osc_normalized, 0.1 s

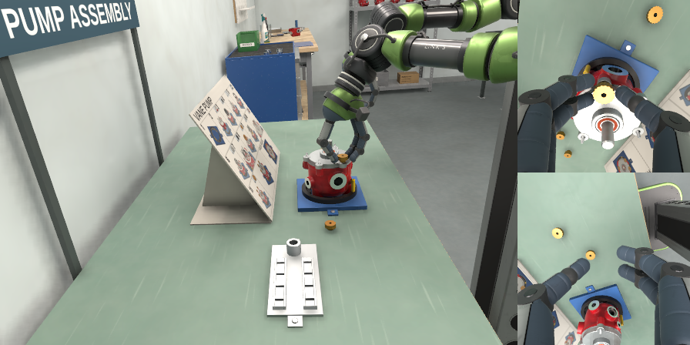R 295 -162 1012, 0 0 -100, -99 12 0, 30, tips 0 -24 146, 12 23 147, -12 23 146. L 321 132 977, -1 -1 -100, 87 49 -1, 22, tips 0 22 145, 12 -18 146, -12 -17 146. Base. Camera 280 959 1319, 26 -87 -41, -97 -24 -9

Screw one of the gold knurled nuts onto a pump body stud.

[0.000, 0.000, 0.000, 0.000, 0.000, 0.000, 0.52, 0.000, 0.000, 0.000, 0.000, 0.000, 0.000, 0.000, 0.000, 0.000, -0.002, 0.001, -0.005, 0.000, -0.005, 0.344, 0.63, 0.000, 0.000, 0.000, 0.000, 0.011, 0.000, 0.000, 0.000, 0.000, 0.000, 0.000, 0.000]
